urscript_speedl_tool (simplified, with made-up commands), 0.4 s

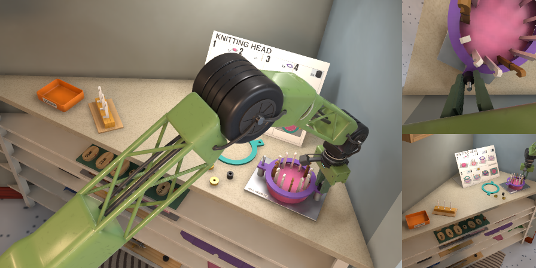R 410 947 754, 0 100 0, -27 0 96, 20. Camera 1004, 4 70 72, 100 -5 0

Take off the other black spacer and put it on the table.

speedl(in_tool([0.000, 0.000, -0.052, 0.00, 0.00, 0.00]), a=5)
rq_move(234)
